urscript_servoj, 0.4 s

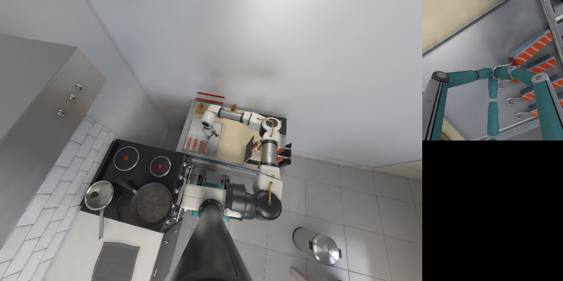R joints 81 13 -100 86 -99 78 140, 457 89 85, 1 0 -100, -43 90 0, 0, tips 0 -6 199, 3 3 199, -3 3 200. Torso joints 493. Camera 33 4 1132, 36 5 -93, 14 -99 0
servoj([1.4121, 0.2194, -1.7393, 1.5085, -1.7281, 1.3549, 2.4434])
rq_move(255)
set_thumb([0.000, -0.006, 0.199])
set_index([0.003, 0.003, 0.199])
set_middle([-0.003, 0.003, 0.200])
set_torso([0.493])

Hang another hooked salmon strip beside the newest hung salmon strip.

servoj([1.4314, 0.2203, -1.7407, 1.5272, -1.7092, 1.3640, 2.4573])
set_thumb([0.000, -0.001, 0.198])
set_index([0.000, 0.000, 0.197])
set_middle([0.002, -0.002, 0.197])
